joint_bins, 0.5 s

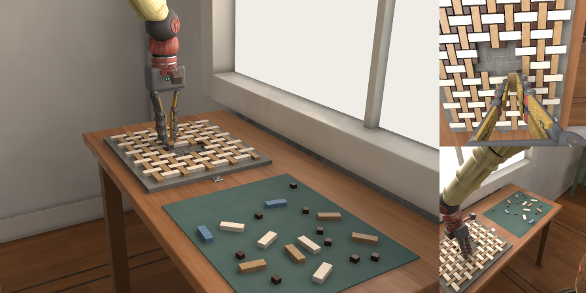R joints -10 45 24 66 0 44 -60, 726 121 50, 0 -1 -100, -94 34 0, 15. Torso joints 249. Camera -22 -734 469, 69 62 -38, 67 -74 0

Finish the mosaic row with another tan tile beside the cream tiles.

128 128 128 128 128 127 128 24 128
